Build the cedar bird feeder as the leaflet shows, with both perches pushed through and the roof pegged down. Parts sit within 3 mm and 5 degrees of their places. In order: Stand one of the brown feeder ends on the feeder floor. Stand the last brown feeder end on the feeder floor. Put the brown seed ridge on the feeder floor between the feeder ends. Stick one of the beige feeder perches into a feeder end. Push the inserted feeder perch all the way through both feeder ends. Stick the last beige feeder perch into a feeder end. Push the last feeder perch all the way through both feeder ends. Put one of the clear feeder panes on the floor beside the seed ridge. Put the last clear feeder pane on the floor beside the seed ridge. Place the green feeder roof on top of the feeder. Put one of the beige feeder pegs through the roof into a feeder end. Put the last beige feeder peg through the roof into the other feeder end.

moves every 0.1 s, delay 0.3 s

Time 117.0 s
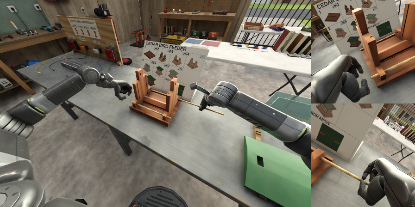C545 R560606355486599508549500587000t518536606i519554607m507545563r490543556l478542551e611569274 L458599370526595484450500414008t518470606i518437608m507457574r490460566l478461559e384565297 E516540

Rt500498500
Rt500497500i500502500
Rt500494501i499507500m500499503r500498502l500499502
Rt500496500i499508500m500499506r500499504l500499503
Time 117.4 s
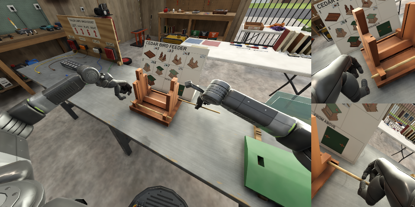C545 R556606357486599508549500587000t518536606i519554607m507545563r490543556l478542551e609569277 L458599370527595484450500414008t518470606i518437608m507457574r490460566l478461559e384565296 E516540

Rt500498500r500497505l501497504
Rm500500506r500499506l501499505
Rm499500506
Rr500500504l500500503
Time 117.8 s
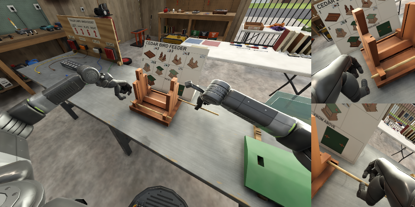C545 R556606357486599508549500587006t518531606i518560607m507544565r490542558l478541552e608569277 L458599370527595484450500414008t518470606i518437608m507457574r490460566l478461559e384565296 E516540

hold
Rr500500502l500500502
R502499498501500501500m500500501
R509501494503500506500r500500501
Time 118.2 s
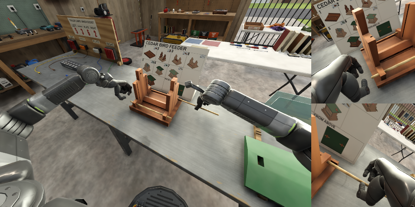C545 R556606357486599508549500587008t518531606i518563607m506543573r490540564l479540557e608569277 L458599370527595484450500414008t518470606i518437608m507457574r490460566l478461559e384565296 E516540

R517502490506500511500
R523503486508500515500
R526503484510500516500
R526504484510500517500
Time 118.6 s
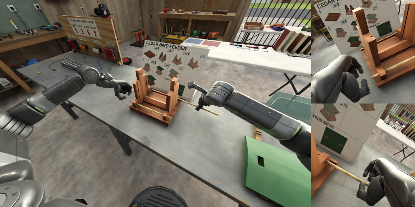C545 R558606356481598511549500587008t518531606i518563608m506543574r490540566l478540559e611570275 L458599370527595484450500414008t518470606i518437608m507457574r490460566l478461559e384565296 E516540

R525504485510500517500
R524505485510500517500e521503454
R524505485509500516500
R522506486507500512500
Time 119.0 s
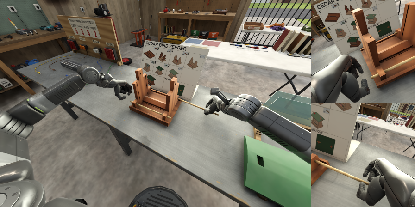C545 R567608350459588523549500587008t518531606i518563608m506543574r490540566l478540559e622575258 L458598370527595484450500414008t518470606i518437608m507457574r490460566l478461559e384565297 E516540

R517507489504500507500
R509505494502500503500
hold
hold
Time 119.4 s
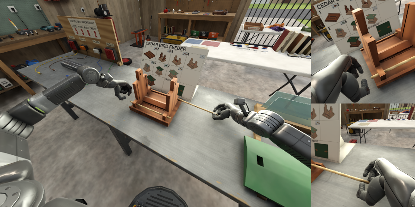C545 R575610346444576533550499587008t518531606i518563608m506543574r490540566l478540559e629576241 L458599370526595484450500414008t518470606i518437608m507457574r490460566l478461559e384565297 E516540

Rt500502500i500498500
Rt500505500i500495500
hold
Ri500495500
Ri501495500
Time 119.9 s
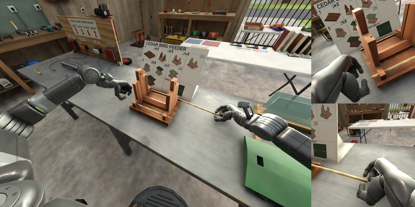C545 R577611345443575533550499587007t518531606i518563608m506543574r490540566l478540559e630576237 L458599370526595484450500414008t518470606i518437608m507457574r490460566l478461559e384565297 E516540

Rt500501500i501495500
Rt500501500i501495500
Rt500499499i500499499
Rt500502498i500498498m500500499r500500499l501500499
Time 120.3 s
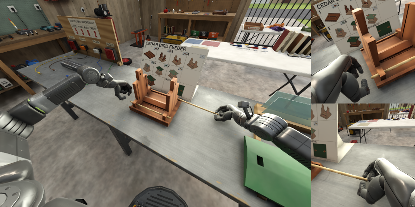C545 R577611345443575533550499587000t518536606i518558608m506543574r490540566l478540559e630576238 L458599370526595484450500414008t518470606i518437608m507457574r490460566l478461559e384565297 E516540

Rt501505497i501495496m500500497r500500497l501500497
Rt501506497
Rt501506498i501494498m500500497r500500497
Rm500500497r500500497l500500498
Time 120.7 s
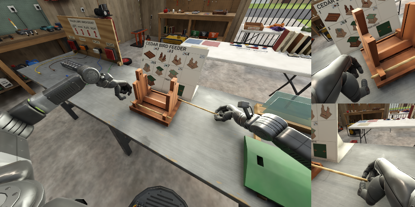C545 R577611345443575533550499587000t518535606i519555608m506543574r490540566l479540559e630576238 L458599370526595484450500414008t518470606i518437608m507457574r490460566l478461559e384565297 E516540

Rm500500497l500500498
Rm500500497r500500497l500500498
Rt500503499i500497498m500500497r500500497l500501498
Rt500502500i500498499m500500497r500501498l500501498
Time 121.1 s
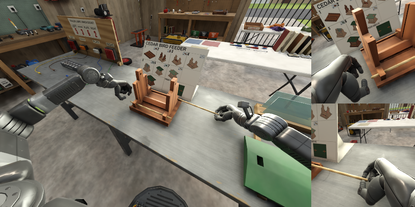C545 R577611345443575533550499587000t518537605i519554607m506543570r490540562l479540556e630576238 L458599370526595484450500414008t518470606i518437608m507457574r490460566l478461559e384565297 E516540

Rm500501498
Rt500502499r499502500
hold
hold
hold
